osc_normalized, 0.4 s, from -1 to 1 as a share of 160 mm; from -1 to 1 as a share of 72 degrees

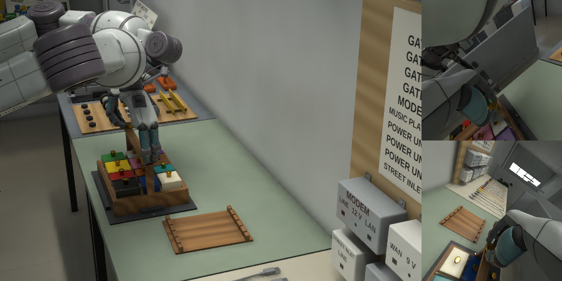R 676 -134 1021, 0 0 -100, -8 -100 0, 16, tips 22 40 153, 34 76 154, 9 77 154. L 678 125 1020, 0 -1 -100, 99 -17 0, 17, tips 22 -39 153, 34 -76 155, 9 -77 154. Base. Camera 363 -1605 1708, 29 87 -40, 95 -32 -2

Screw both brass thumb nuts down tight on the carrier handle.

[0.002, 0.003, 0.001, -0.002, 0.001, -0.002, 0.99, 0.001, 0.001, 0.004, 0.000, 0.000, 0.000, 0.000, 0.000, 0.000, 0.001, 0.004, 0.000, 0.000, -0.001, -0.005, 0.77, 0.000, 0.000, 0.000, 0.000, 0.000, 0.000, 0.006, -0.008, 0.001, 0.000, 0.000, 0.000]
